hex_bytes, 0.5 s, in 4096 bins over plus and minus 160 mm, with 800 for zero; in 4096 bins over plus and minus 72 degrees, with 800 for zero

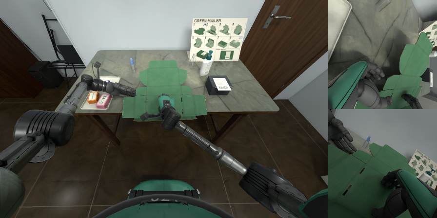R -16 495 394, -13 91 39, -3 -39 92, 66, tips 14 7 125, 21 87 125, 4 88 125, -12 88 122, -28 89 109. L -191 458 490, 96 12 -24, -8 -71 -70, 52, tips 15 -13 124, 21 -80 125, 4 -80 125, -12 -81 122, -28 -83 109. Base. Head 0 45. Camera 1282, 0 79 61, 100 0 0

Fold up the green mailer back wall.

8008008008008008004C480080080080080080080080080080080080080080080089F7A7A517EC7FA7D775E800800800800800800800800800800800800800800800800800800800800
